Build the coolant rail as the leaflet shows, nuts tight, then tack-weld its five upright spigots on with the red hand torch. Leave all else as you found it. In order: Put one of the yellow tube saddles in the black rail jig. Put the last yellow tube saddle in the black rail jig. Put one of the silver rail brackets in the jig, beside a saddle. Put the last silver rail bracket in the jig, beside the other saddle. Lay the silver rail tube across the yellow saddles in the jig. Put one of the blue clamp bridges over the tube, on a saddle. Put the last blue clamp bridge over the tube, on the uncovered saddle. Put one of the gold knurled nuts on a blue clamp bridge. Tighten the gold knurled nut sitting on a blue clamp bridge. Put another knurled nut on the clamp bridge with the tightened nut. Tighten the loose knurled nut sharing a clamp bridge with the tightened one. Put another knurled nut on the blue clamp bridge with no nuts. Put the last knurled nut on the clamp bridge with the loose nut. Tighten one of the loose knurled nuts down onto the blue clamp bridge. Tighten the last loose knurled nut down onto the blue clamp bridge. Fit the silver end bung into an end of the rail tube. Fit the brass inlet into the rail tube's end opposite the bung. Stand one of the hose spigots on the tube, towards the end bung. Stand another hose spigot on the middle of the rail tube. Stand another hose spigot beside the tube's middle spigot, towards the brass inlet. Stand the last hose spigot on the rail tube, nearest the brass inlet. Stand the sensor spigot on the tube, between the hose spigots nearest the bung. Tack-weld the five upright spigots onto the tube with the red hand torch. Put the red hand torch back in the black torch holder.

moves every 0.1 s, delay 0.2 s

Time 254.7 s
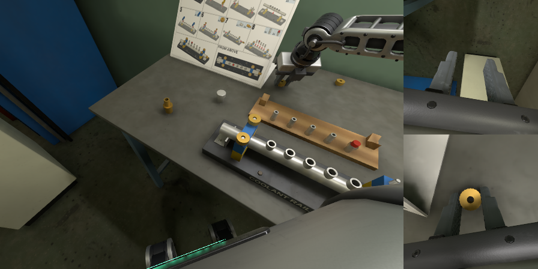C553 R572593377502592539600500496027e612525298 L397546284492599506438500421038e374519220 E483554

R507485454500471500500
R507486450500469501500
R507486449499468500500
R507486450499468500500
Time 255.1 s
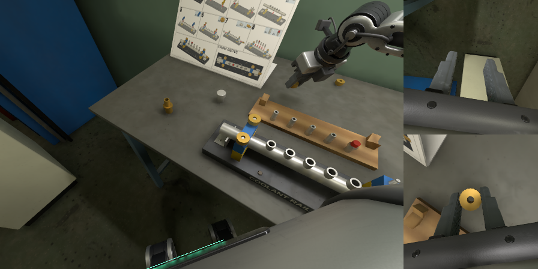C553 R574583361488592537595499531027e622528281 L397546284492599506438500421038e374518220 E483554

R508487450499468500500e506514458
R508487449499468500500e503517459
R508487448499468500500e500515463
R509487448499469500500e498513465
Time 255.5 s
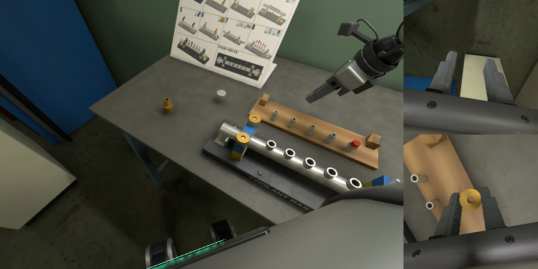C553 R577578341474592529574499568027e627534260 L397546284492599506438500421038e374518220 E483554

R509487448499469500500e496512470
R509486448499468501500e495511472
R510486448499468501500e495504472
R510486448499468500500e496491469
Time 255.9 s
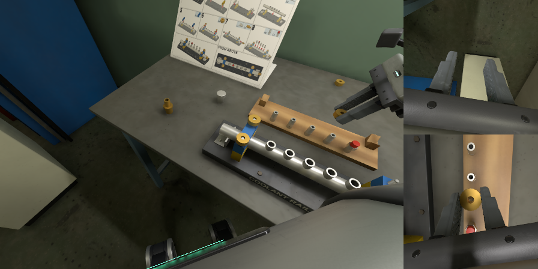C553 R582572315463592512529499596027e626541244 L397546284492599506438500421038e373519220 E483554

R510487448499468500500e495481468
R510488452499470500500e493480470
R510491458499475500500e492482472
R507500472499483500500e493482478
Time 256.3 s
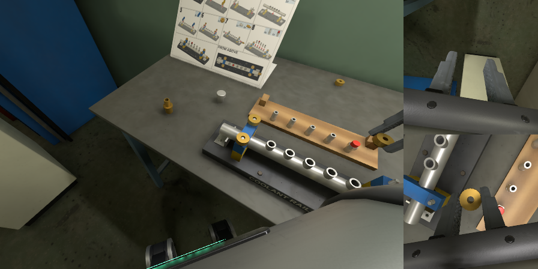C553 R586566292462592493480499598027e624538230 L397546284492599506438500421038e374519220 E483554

R503507486499491500500e495484487
R501506495
R500503499500499500500
hold
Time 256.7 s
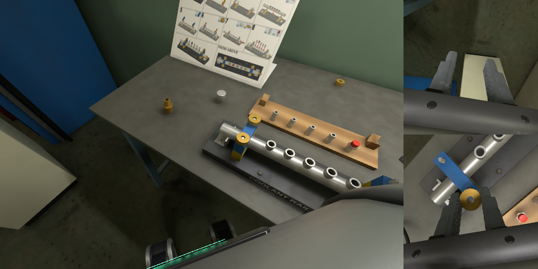C553 R589565280465592482455500589027e621531220 L397546284492599506438500421038e374519220 E483554

R500500500
hold
R499501499
R498503498e499495497
R497504498e499493496
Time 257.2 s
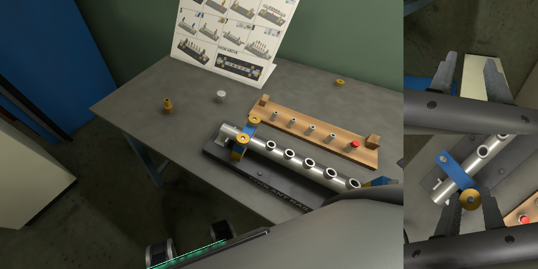C553 R589566279465592482454500589027e621531220 L397546284492599506438500421038e374519220 E483554

R497504499e499495496
R497504499e499495497
R497505498e499497497
R498505498e499498497
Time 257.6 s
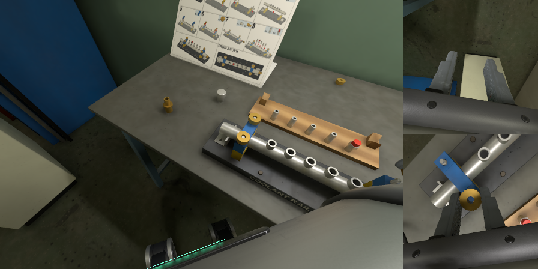C553 R588567278466592482454500589027e620528218 L397545284492599506438500421038e374518220 E483554

R499505499e499499498
R500505500e500500499
R500505500e500501499
R500505500e500500499
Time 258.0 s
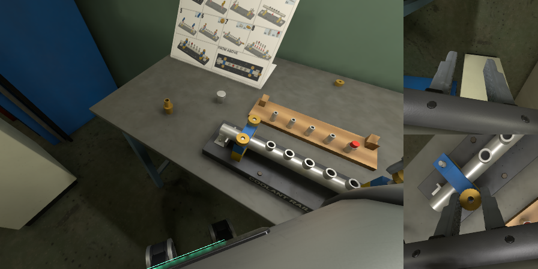C553 R587570278465592482454500589027e620528217 L397547284492599506438500421038e373519220 E483554

R500505500
R500504500
R500502500
hold
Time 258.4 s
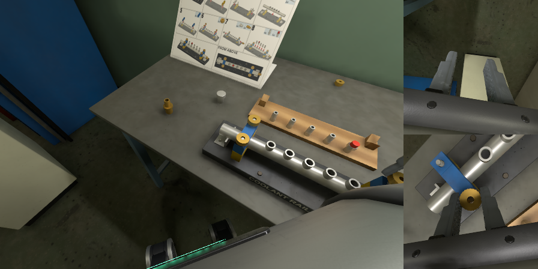C553 R587573278465592482454500589027e619528217 L397546284492599506438500421038e374519220 E483554

hold
R500501499500500500513
hold
R500501500
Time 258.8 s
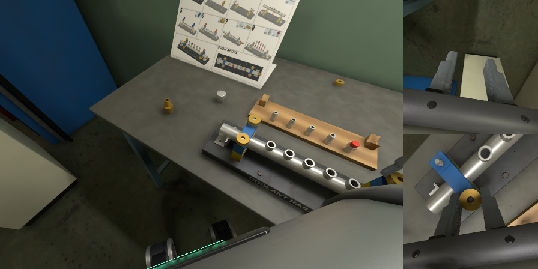C553 R587573278465592482454500589027e619528217 L397547284492599506438500421038e374519220 E483554

hold
hold
hold
R500499500501500497500
R500498500503500493500
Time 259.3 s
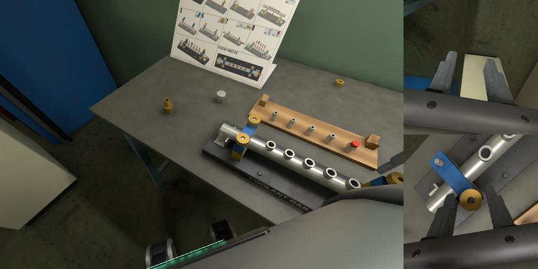C553 R587573278465592482454500589040e619528217 L397546284492599506438500421038e374519220 E483554

R501497500506500488500
R502497501507500486500
R501498501505500491500
hold
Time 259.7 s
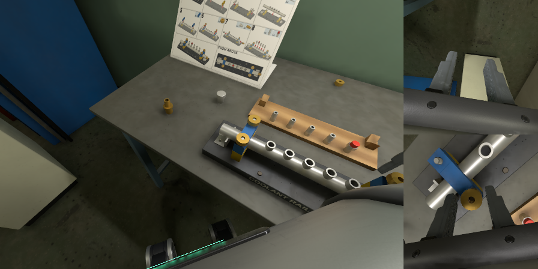C553 R588572278478597488454500589040e619527216 L397546284492599506438500421038e374519220 E483554

hold
R500500500496524498500
R500500500491549496500e499487499
R500500500490557495500
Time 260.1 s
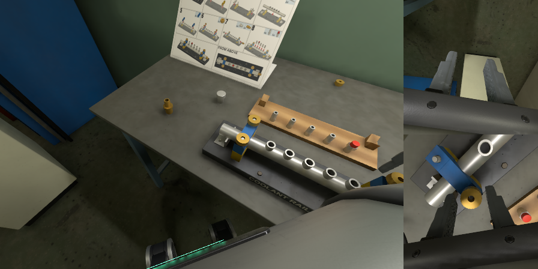C553 R588572278483598491454500589040e618527215 L397546284492599506438500421038e373519220 E483554

R500501500490557495500
R500500500490557495500
R500500500490557495500e496482499
R500500500491557495500
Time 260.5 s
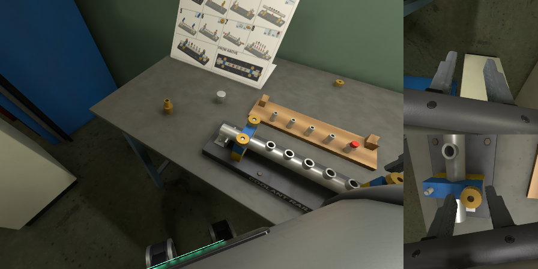C553 R588572278483598491532514594040e617519214 L397547284492599506438500421038e373519220 E483554

R500500500491557495500
R500500500490556495500e497487501
R500500500490556495500e499497501
R500500500490557495500e499498501
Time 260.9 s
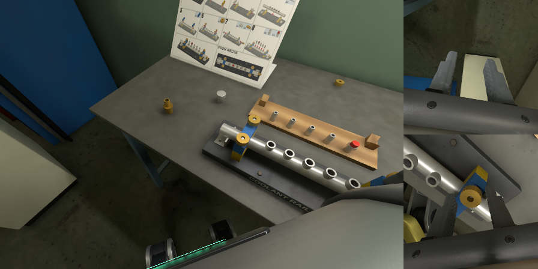C553 R588572278483598491596519521040e615510213 L397546284492599506438500421038e374519220 E483554

R500500500490557494500e499496501
R500500500490557494500e500501501
R500500500490557495500e500499500
R500500500490557495500e501501500
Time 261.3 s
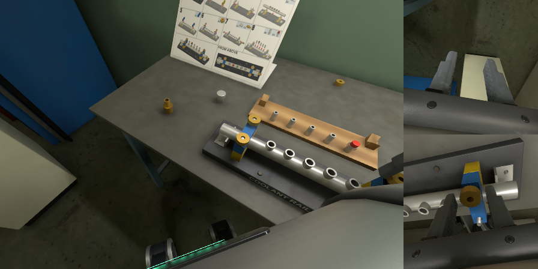C553 R588572278483598491584510447040e614508214 L397546284492599506438500421038e374519220 E483554

R500500500490557495500e500500500
R500500500490556495500e500501500
R500500500490557495500e499497501
R500500501490557495500e500498501
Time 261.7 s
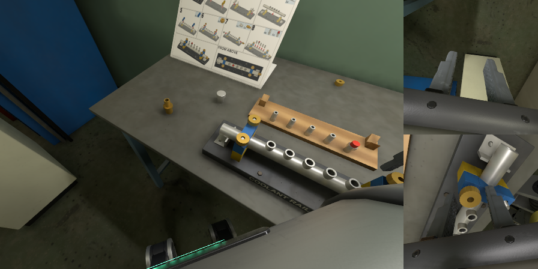C553 R588572278483598491502491400040e614508214 L397546284492599506438500421038e373519220 E483554

R500500500490553495500
R500500500494533497500e498492501
hold
hold
